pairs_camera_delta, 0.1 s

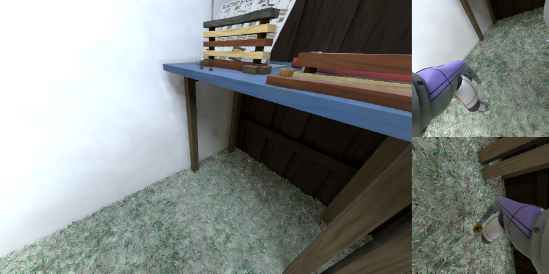R 344 773 337, 44 89 12, 55 -37 75, 11, tips 15 28 125, 15 62 126, 7 45 63, -10 43 55. L -303 534 293, 9 84 54, -3 54 -84, 36, tips 15 -11 124, 15 -82 125, 6 -43 74, -10 -41 66. Base. Head 2 33. Camera 910, 0 -84 -55

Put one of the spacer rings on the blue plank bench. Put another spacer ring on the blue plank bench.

R: position x=+0 y=+0 z=+0 rotation rx=-0.1 ry=+0.1 rz=+0.0 grip=-11 thumb thumb_x=+1 thumb_y=+8 thumb_z=-2 index index_x=+1 index_y=-8 index_z=-3 middle middle_x=+0 middle_y=+0 middle_z=+0 ring ring_x=+0 ring_y=-1 ring_z=+1 | L: thumb thumb_x=+0 thumb_y=+0 thumb_z=+0 index index_x=+0 index_y=+0 index_z=+0 middle middle_x=+0 middle_y=+0 middle_z=+0 ring ring_x=+0 ring_y=+0 ring_z=+0 | base forward=+0 left=+0 turn_left=+0.0
